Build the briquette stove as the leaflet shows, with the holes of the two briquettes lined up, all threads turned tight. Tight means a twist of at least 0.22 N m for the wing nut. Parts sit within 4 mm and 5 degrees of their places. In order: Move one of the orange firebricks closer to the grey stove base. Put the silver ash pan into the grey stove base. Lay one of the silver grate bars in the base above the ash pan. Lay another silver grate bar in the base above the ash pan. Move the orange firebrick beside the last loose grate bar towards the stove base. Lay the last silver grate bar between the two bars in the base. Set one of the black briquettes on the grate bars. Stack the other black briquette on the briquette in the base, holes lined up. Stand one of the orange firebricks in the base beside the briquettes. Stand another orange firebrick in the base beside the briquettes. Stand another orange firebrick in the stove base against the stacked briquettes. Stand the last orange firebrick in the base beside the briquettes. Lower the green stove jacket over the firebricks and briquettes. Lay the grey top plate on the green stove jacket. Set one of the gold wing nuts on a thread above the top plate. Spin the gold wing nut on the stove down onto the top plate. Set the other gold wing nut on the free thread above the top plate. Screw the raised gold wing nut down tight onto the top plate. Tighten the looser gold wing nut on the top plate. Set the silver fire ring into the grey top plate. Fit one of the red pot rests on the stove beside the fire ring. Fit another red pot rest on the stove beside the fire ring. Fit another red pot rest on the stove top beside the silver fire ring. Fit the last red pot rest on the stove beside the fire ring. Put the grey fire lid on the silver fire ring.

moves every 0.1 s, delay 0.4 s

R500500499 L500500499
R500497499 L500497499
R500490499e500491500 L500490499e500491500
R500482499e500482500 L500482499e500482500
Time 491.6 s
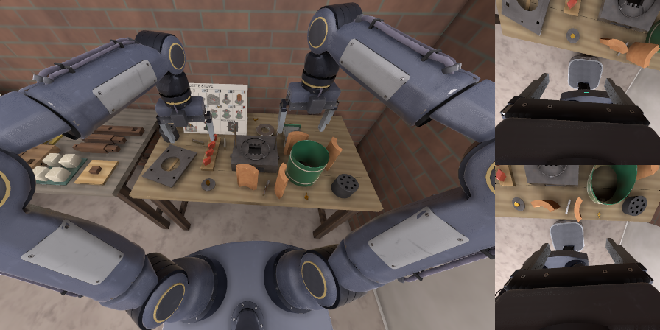C554 R540581342500600500600500505110e575534273 L459590342500600500600500505110e430533269

R500477499e500478500 L500477499e500478500
R500477499e500479500 L500478499e500479500
R499481499e500480500 L500482499e500480500
R499489499e500485500 L500489499e500485500
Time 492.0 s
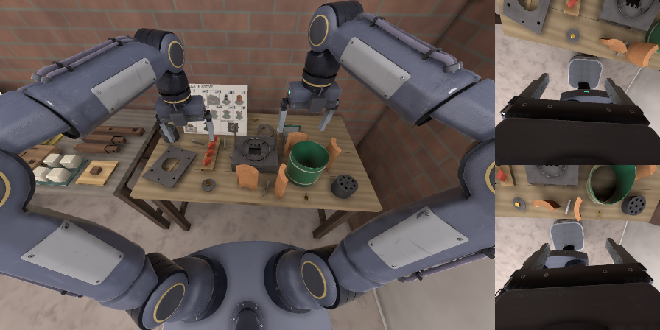C554 R540581342500600500600500505110e575536273 L459590342500600500600500505110e430534269

hold
R501500499
hold
hold
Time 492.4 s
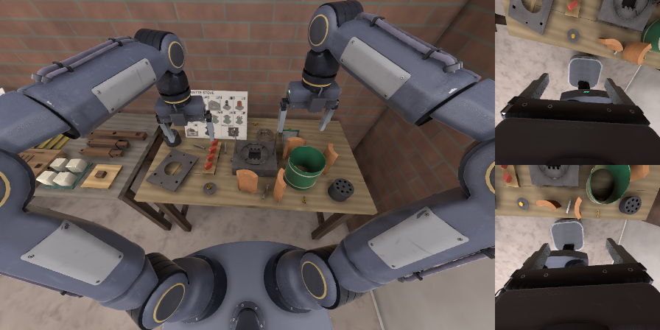C554 R540581342500600500600500506110e575534273 L459590342500600500600500505110e430533269

hold
B500498502
B501491510
B503480520
B505469531
